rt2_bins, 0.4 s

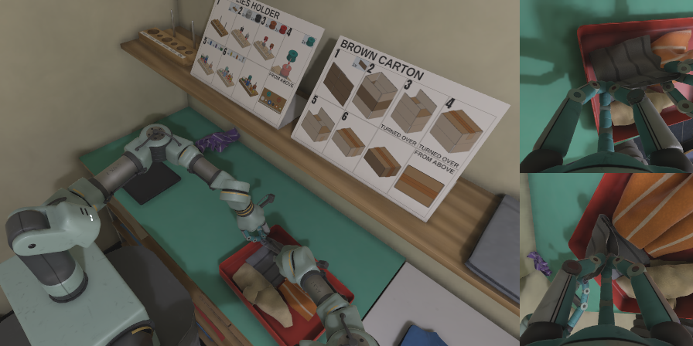R 539 -157 99, 39 38 -84, -89 -9 -46, 0, tips 0 -10 148, 2 5 147, -8 5 148. L 540 -38 102, 28 -26 -92, 30 -89 34, 0, tips 0 5 148, 5 -3 148, -9 -8 148. Base. Camera 47 -437 1043, 53 46 -71, 70 -71 6

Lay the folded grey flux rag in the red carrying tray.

0 117 128 118 126 127 134 185 128 128 128 128 128 128 128 128 128 117 127 118 153 116 118 177 128 128 128 128 128 128 128 128 128 128 128 128
